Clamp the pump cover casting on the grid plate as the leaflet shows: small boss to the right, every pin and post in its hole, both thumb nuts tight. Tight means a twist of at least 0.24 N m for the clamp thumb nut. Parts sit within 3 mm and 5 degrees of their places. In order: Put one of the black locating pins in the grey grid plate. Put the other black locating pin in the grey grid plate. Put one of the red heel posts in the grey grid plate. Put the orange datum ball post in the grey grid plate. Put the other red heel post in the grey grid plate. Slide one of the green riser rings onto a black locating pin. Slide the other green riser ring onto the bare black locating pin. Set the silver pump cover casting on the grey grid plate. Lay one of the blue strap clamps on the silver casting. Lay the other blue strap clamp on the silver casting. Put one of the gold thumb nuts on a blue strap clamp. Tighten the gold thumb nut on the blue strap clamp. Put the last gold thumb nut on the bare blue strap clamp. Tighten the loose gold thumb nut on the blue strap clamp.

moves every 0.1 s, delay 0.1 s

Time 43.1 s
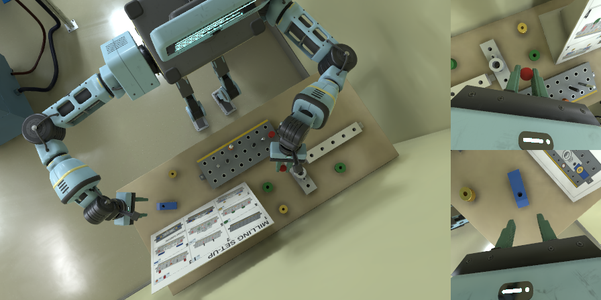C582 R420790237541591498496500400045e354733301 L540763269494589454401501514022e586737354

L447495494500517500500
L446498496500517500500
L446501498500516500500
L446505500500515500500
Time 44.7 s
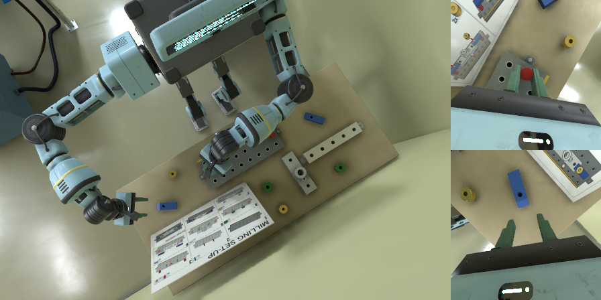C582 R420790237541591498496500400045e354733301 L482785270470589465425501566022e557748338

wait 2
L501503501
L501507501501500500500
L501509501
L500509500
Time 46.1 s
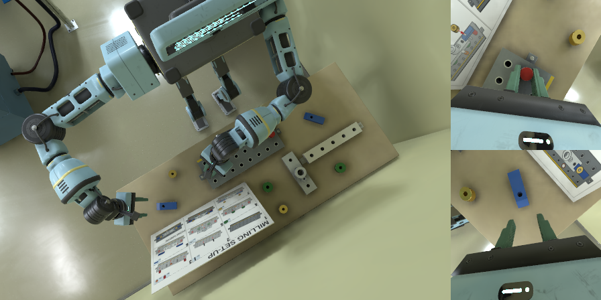C582 R420790237541591498496500400045e354733301 L482791270470589466425501566022e557751338

hold
hold
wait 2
L500484500500500500523
L502468500
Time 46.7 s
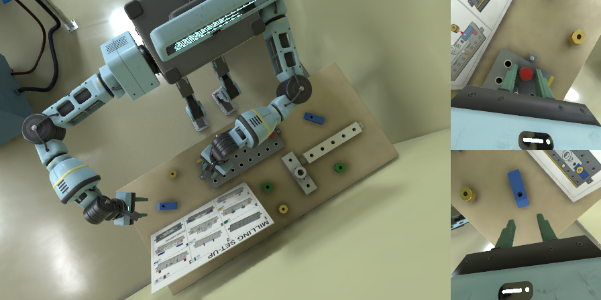C582 R420790237541591498496500400045e354733301 L482791270470589466425500566034e557750338

L513461497500496500500
L527466494500492500500
L538473492500489500500
L544481491500487500500
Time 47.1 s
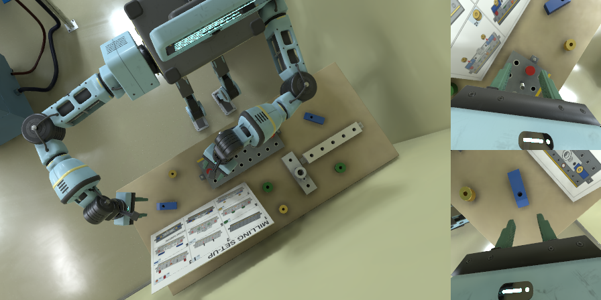C582 R420790237541591498496500400045e354733301 L490775268473589463420501560057e563742339

L547487490500486500500
L548492489500486500500
L549496489501486500500
L550501489501486500500
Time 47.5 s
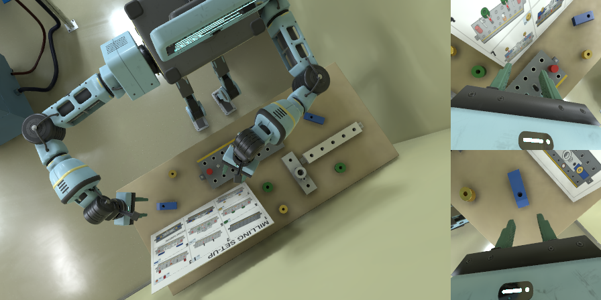C582 R420790237541591498496500400045e354733301 L513770263482589458408500540057e572740343

L549508490500486499500
L547515490500486499500
L541524491500488500500
L535531493500490500500
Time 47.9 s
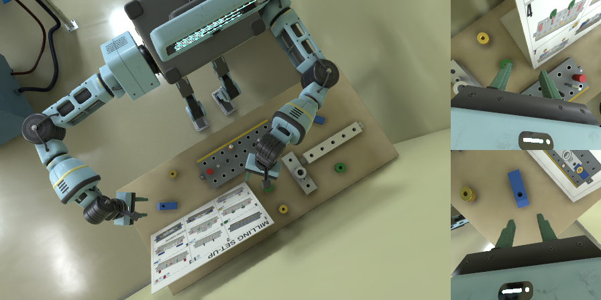C582 R420790237541591498496500400045e354733301 L531774260490589456403501523057e578742348

L522533496500494500500
L512529498500496500500
L504520499
L501510500
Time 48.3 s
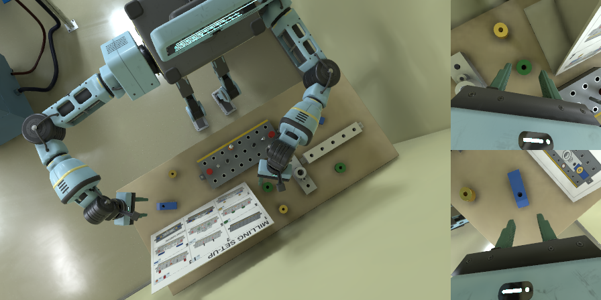C582 R420790237541591498496500400045e354733301 L540788258494589456401500514057e580748350

L500504500
hold
hold
hold
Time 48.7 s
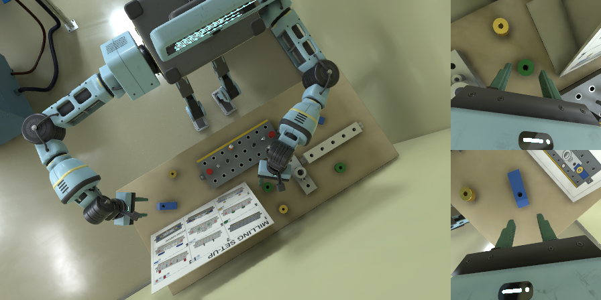C582 R420790237541591498496500400045e354733301 L540789258494589455401500514057e580749350

hold
L499507498
L498514495
L499516495
L499512496
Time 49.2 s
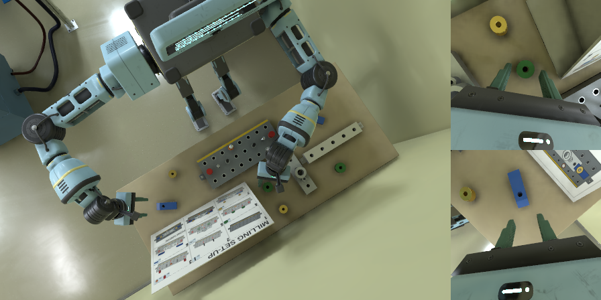C582 R420790237541591498496500400045e354733301 L540794257494589455401500514057e578751349

L500509497
L500507498
L500504499
hold
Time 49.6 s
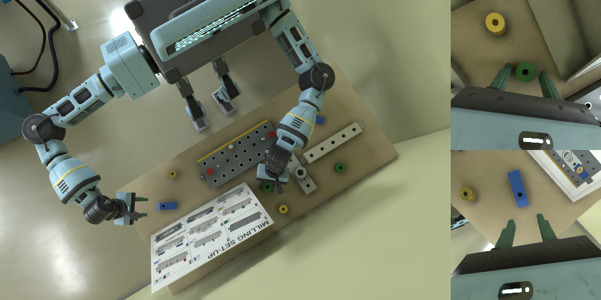C582 R420790237541591498496500400045e354733301 L540797256494589455401500514057e577752349

hold
L500500500500500500460
L500500500500500500460
L500500500500500500460
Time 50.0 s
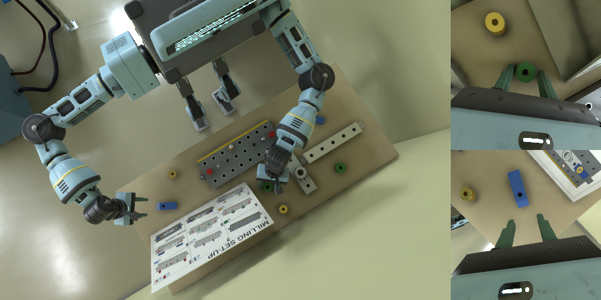C582 R420790237541591498496500400045e354733301 L540797256494589455401500514039e577752349

L500500500500500500490
L500500500500500500490
L500500500500500500490
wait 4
L500492500
L499483501
L497474507500503500500
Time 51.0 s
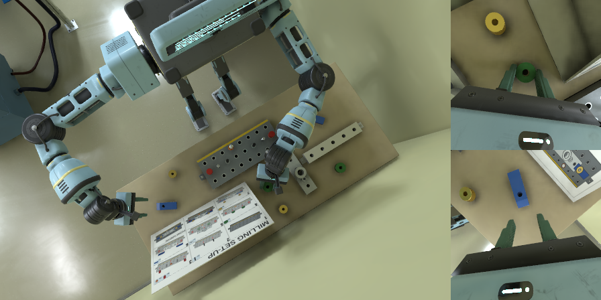C582 R420790237541591498496500400045e354733301 L540795256494589455401500514039e577751349

L495470515500506500500
L491471527500510500500
L487476538500514500500
L485483544501516500500
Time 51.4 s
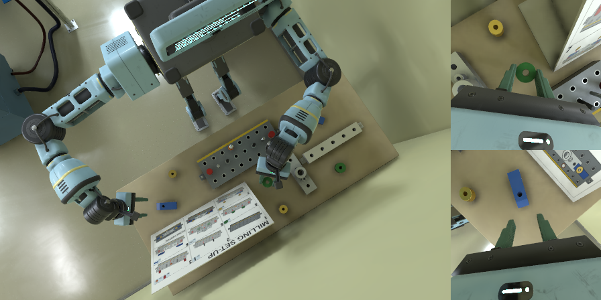C582 R420790237541591498496500400045e354733301 L536783264489589456403501525039e585747354

L484488546501517500500
L484493547501517500500
L484497546501517501500
L486500540501515501500
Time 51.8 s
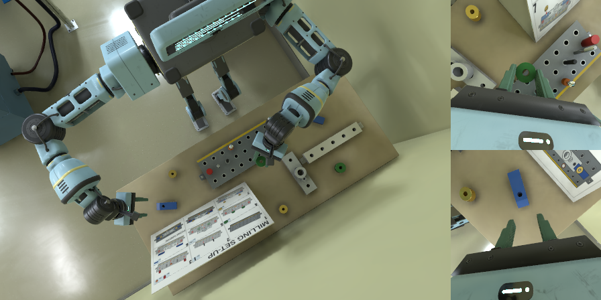C582 R420790237541591498496500400045e354733301 L530778284479589460412501548039e593747362

L489502531501512500500
L493503520501507500500e507499508
L496503510500504500500
L499502504
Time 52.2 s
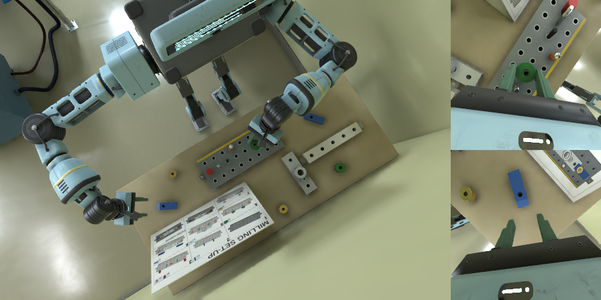C582 R420790237541591498496500400045e354733301 L525779296473589464421501561039e596748366

hold
hold
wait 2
L500504500
L500507500
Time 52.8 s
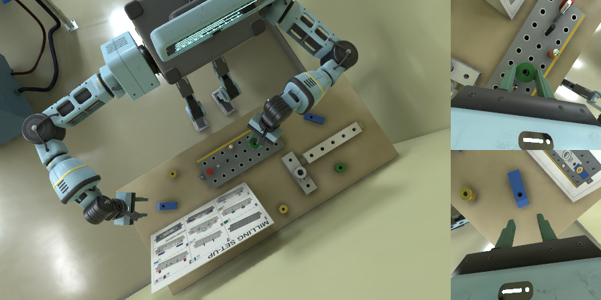C582 R420790237541591498496500400045e354733301 L525779296473589464421501561039e596748366

L500509500
L500509500
L500513500
L500516500
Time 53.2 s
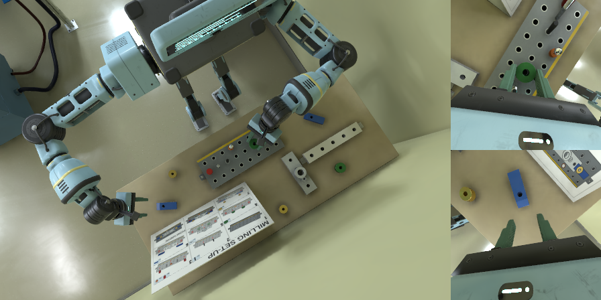C582 R420790237541591498496500400045e354733301 L525783296473589464421501561039e596751367

L500518500
L500517500
L500512500
L500506500
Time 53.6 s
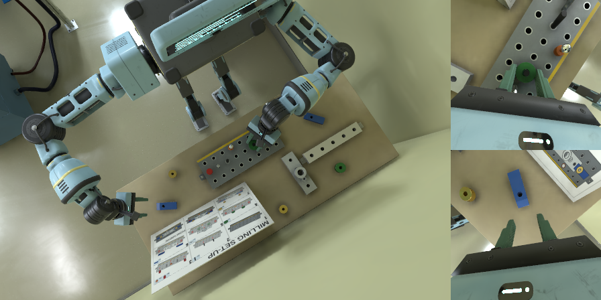C582 R420790237541591498496500400045e354733301 L525791296473589464421500561039e595755368

L500502500
hold
hold
L500500500500500500512
hold
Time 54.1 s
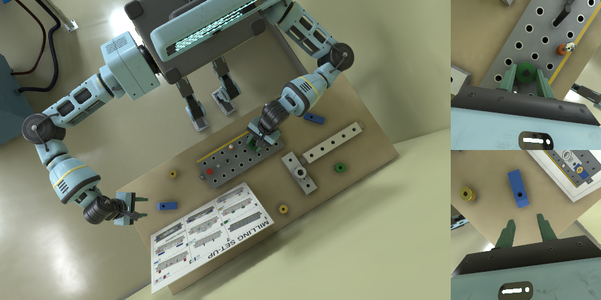C582 R420790237541591498496500400045e354733301 L525792296473589464421501561041e595755368

hold
hold
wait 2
L500493500500500500507
L500484500
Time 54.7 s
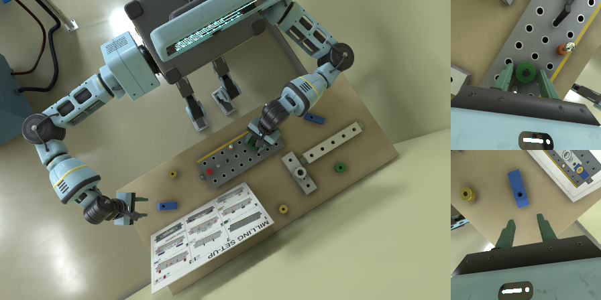C582 R420790237541591498496500400045e354733301 L525791296473589464421501561057e595754368

L500475500
L503471499500499500500
L517472495500493500500
L533476492500487500500
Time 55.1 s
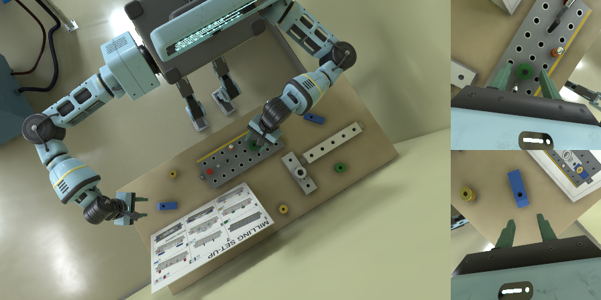C582 R420790237541591498496500400045e354733301 L526780296473589463420501560058e596748367

L542484490500483501500
L546492489500481501500
L547497488500481500500
L546499489500482500500
